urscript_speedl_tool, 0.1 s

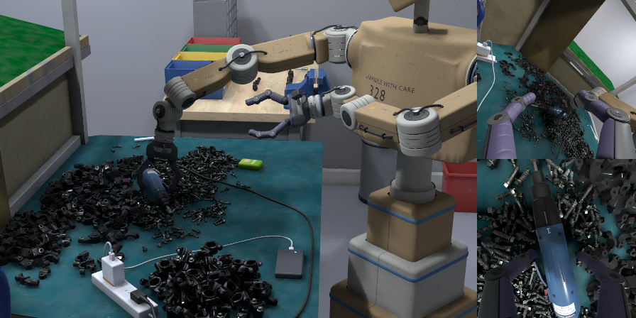R -252 849 1993, -17 98 -13, -98 -18 -9, 65, tips 0 -41 146, 0 41 146. L 31 564 1779, -98 18 8, -7 -70 71, 70, tips 0 44 146, 0 -43 146. Camera 877, 0 36 93, 100 1 0

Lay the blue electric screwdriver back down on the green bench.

speedl(in_tool([-0.001, -0.003, -0.024, 0.00, 0.00, 0.00]), a=5) # right
rq_move(124) # right
set_thumb([0.000, 0.000, 0.000]) # right
set_index([0.000, 0.000, 0.000]) # right
speedl(in_tool([0.000, 0.000, 0.000, 0.00, 0.00, 0.00]), a=5) # left
rq_move(113) # left
set_thumb([0.000, 0.000, 0.000]) # left
set_index([0.000, 0.000, 0.000]) # left
